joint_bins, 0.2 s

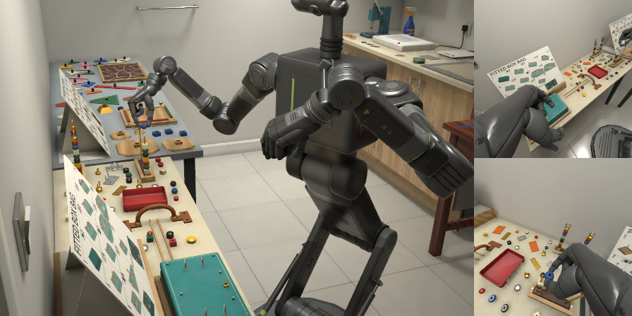R joints -12 41 64 111 67 -98 10, 281 -554 204, 17 36 -92, 90 -43 0, 7, tips 15 29 124, 16 58 125, 7 44 63, -10 42 56, -22 41 51. L joints 74 52 -39 99 103 -91 15, 429 201 375, -27 -28 -92, -76 65 2, 29, tips 15 -16 124, 15 -78 125, 6 -44 74, -10 -41 66, -22 -39 59. Torso joints 344. Base. Camera 1232 872 826, -64 -65 -41, -71 70 1

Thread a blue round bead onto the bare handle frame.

128 128 127 129 128 128 129 0 128 128 128 128 128 128 128 128 128 128 128 128 128 128 128 128 128 128 128 128 128 128 78 128 128 128 128 128 128 128 128 128 128 128 128 128 128 128 128 128 128 128
